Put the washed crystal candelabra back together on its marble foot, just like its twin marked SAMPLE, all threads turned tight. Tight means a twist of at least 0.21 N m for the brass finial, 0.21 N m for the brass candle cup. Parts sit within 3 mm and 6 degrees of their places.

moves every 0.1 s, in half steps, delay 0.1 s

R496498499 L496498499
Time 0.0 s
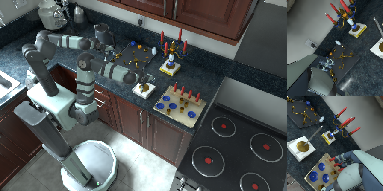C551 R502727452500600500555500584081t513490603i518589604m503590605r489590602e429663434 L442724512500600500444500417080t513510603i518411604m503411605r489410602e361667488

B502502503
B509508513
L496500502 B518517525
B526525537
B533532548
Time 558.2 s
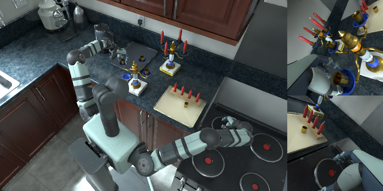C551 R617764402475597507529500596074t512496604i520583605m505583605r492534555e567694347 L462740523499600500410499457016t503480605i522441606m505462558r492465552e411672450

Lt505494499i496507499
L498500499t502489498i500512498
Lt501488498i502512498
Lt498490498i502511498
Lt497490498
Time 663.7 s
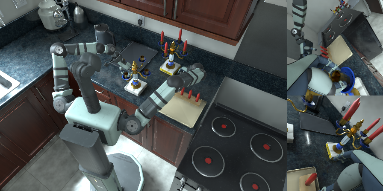C551 R562754495474597497488500599074t512496604i520583605m505583605r492534555e538690421 L469741489500600500406500534020t513477604i520444605m504445605r492464547e381677473

L499498498500510500500
L499500498500510500500
L499500498500510500500
L497498499500496500500
hold
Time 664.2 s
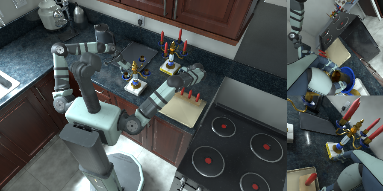C551 R563754495474597497488500599074t512496604i520583605m505583605r492534555e538690421 L469741489500600500409500541020t513477604i520444605m504445605r492464547e382678474

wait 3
L499500498t497483495i499509498m500508497
L499500498500500500500t500501500i500501500m500501500
Li500499500m500499500
hold
Lt499499500i500499500m500498500
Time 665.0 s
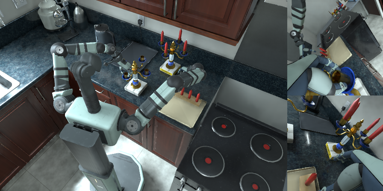C551 R563754495474597497488500599074t512496604i520583605m505583605r492534555e538690421 L469741489500600500407501537023t513480604i520443605m504444605r492464547e381677473

L496498497t499500500i500499500m500498500
Lt499504499i500495500m500495500
Lt500508500i500492500m500493500r500501504
Lt500506500i500494500m501495500
Lt500503500i500498500r500501504
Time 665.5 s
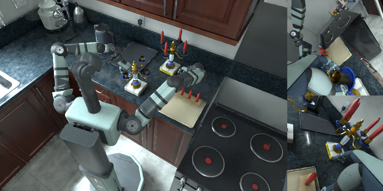C551 R563754495474597497488500599074t512496604i520583605m505583605r492534555e538690421 L469741489500600500407500537036t512485604i520436605m504437605r492465549e381677473

L497500499500502500500r500501504
L496500497500514500500t500499500r500501504
L496500497500528500500r500501503
L497500499500534500500r500500502
L499500498500530500500
